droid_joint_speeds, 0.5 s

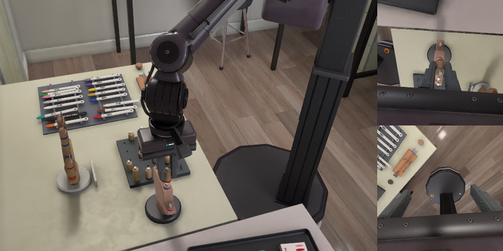R joints 155 -5 -135 97 -28 59 -161, 442 36 1143, 0 0 -100, 0 -100 0, 110. L joints 13 128 -71 90 -36 37 29, 167 701 962, 0 0 -100, 77 63 0, 15. Torso joints 739. Base. Camera -82 1253 1626, 26 -71 -66, -93 -37 3

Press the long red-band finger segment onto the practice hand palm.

[0.00, 0.00, 0.00, 0.00, 0.00, 0.00, 0.00, 0.00, 0.03, -0.21, -0.17, -0.16, 0.12, -0.07, -0.03, 1.00, 0.000, 0.000, 0.000, 0.000]
